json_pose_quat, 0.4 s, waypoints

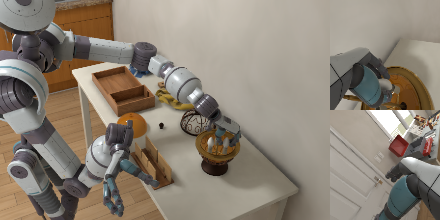R 489 -586 479, 69 -68 -25, -70 -72 0, 119, tips 21 -14 152, 30 130 154, 6 130 155. L 866 7 184, -1 16 -99, -100 -5 1, 27, tips 21 -36 153, 34 -82 154, 9 -84 154. Base. Camera 558 -1369 1379, 1 80 -59, 100 1 2
{"right": {"position": [0.489, -0.586, 0.479], "rotation": [0.232, 0.731, -0.297, 0.568], "gripper": 0.119, "thumb": [0.021, -0.014, 0.152], "index": [0.030, 0.130, 0.154], "middle": [0.006, 0.130, 0.155]}, "left": {"position": [0.866, 0.007, 0.184], "rotation": [0.054, -0.722, 0.687, 0.060], "gripper": 0.027, "thumb": [0.021, -0.036, 0.153], "index": [0.034, -0.082, 0.154], "middle": [0.009, -0.084, 0.154]}, "base": [0.000, 0.000, 0.000]}

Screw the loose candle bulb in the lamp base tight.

{"right": {"position": [0.490, -0.588, 0.479], "rotation": [0.231, 0.732, -0.297, 0.568]}, "left": {"position": [0.868, 0.004, 0.186], "rotation": [0.023, -0.937, 0.340, 0.083], "gripper": 0.028, "thumb": [0.021, -0.033, 0.153], "index": [0.034, -0.083, 0.154], "middle": [0.009, -0.080, 0.154]}}
